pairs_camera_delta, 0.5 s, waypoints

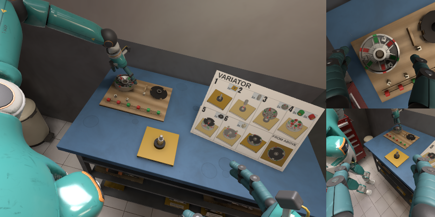R 104 162 355, -63 -22 74, 76 -37 54, 126, tips 0 -75 146, 12 74 147, -12 74 147. L -194 -171 920, 9 45 89, 76 55 -35, 126, tips 0 73 145, 12 -72 147, -12 -72 146. Base. Camera 687, 14 -65 -75

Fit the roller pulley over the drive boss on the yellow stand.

R: position x=+0 y=+0 z=+0 | L: position x=-4 y=+16 z=+17 rotation rx=+0.1 ry=+0.0 rz=+0.1 grip=-8 thumb thumb_x=+0 thumb_y=-6 thumb_z=+0 index index_x=+0 index_y=+5 index_z=+0 middle middle_x=+0 middle_y=+6 middle_z=+0
